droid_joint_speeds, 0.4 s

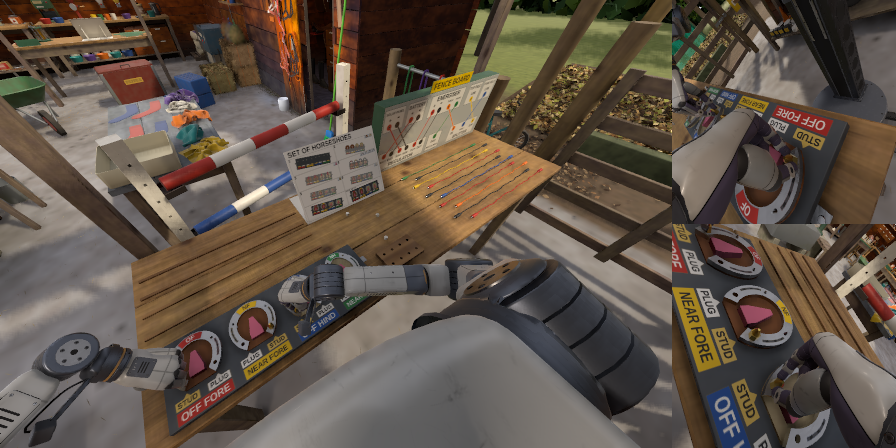R joints 15 41 -55 120 20 -59 26, 394 -86 912, -1 0 -100, 79 62 -1, 2, tips 14 35 124, 16 59 125, 7 45 63, -10 42 57, -22 41 52. L joints 40 54 -67 94 99 -75 -98, 392 237 911, 0 0 -100, 57 82 0, 2, tips 16 -35 124, 16 -60 125, 7 -45 63, -10 -43 56, -22 -42 51. Torso joints 864. Base. Camera 116 -44 1573, 55 -37 -75, -55 -83 0

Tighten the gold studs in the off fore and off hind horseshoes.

[-0.43, -0.88, 0.26, -0.12, -1.43, -1.19, 1.34, 1.00, -0.002, -0.011, 0.005, -0.001, 0.012, 0.005, 0.000, 0.000, 0.003, 0.000, 0.000, 0.000, -0.001, 0.001, 0.004, 0.38, -0.45, -0.43, -0.17, -0.43, -0.91, -1.31, 1.00, -0.002, 0.019, 0.006, -0.002, -0.017, 0.007, 0.000, 0.000, 0.000, 0.000, 0.000, 0.000, 0.000, 0.000, 0.000, 0.001, 0.000, 0.000, 0.000]
